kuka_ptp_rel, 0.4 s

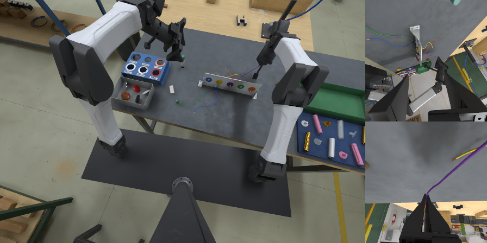R joints -1 58 46 40 105 20, 665 -338 75, 56 -26 -78, 43 90 1, 2. L joints 14 22 74 51 46 -67, 501 94 238, 20 -77 -60, 96 4 27, 75. Camera 9 9 680, 36 6 -93, 16 -99 0

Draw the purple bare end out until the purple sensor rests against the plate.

R: PTP_REL {A1 -0.49, A2 4.52, A3 -6.37, A4 3.31, A5 -1.85, A6 -1.07}
R: GRIP(0.0)
